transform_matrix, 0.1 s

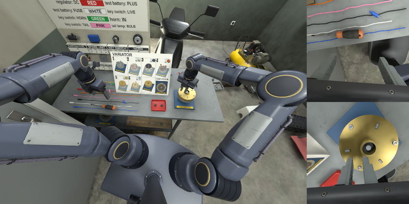R 508 -51 125, 0 0 -100, -39 -92 0, 17. L 273 403 202, 0 0 -100, -3 -100 0, 80. Base. Head 17 59. Camera 38 21 676, 50 15 -85, 29 -96 0
right matrix: 0.921 -0.390 -0.001 0.508 -0.390 -0.921 0.002 -0.051 -0.001 -0.001 -1.000 0.125; gripper: 0.017
left matrix: 1.000 -0.030 0.000 0.273 -0.030 -1.000 0.001 0.403 0.000 -0.001 -1.000 0.202; gripper: 0.080
base: 0.000 0.000 0.000
head: 0.293 1.022

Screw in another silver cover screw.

right matrix: 0.994 0.105 -0.002 0.516 0.105 -0.994 0.001 -0.054 -0.002 -0.001 -1.000 0.124
left matrix: 1.000 -0.030 0.000 0.273 -0.030 -1.000 0.002 0.403 0.000 -0.002 -1.000 0.202
